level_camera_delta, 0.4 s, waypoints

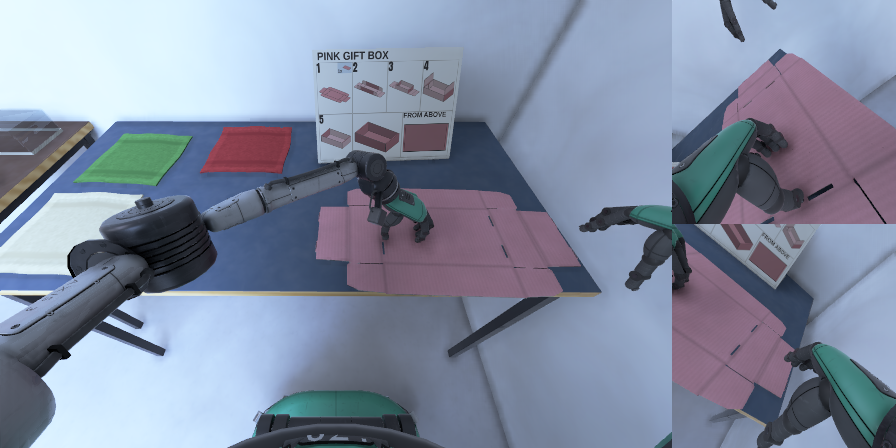R 487 384 241, 0 100 0, 0 0 100, 96, tips 15 -12 123, 21 106 124, 4 106 125, -13 107 122, -28 104 102. L 158 489 354, 0 100 0, -100 0 4, 62, tips 15 -9 124, 21 -85 126, 4 -88 126, -12 -85 122, -27 -84 111. Base. Head 0 44. Camera 507, 0 78 62, 100 0 0

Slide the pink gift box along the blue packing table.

R500500500 L446504497499499501498t500500500i500501500m500506500r500500500l499496498 B500500500 E501499
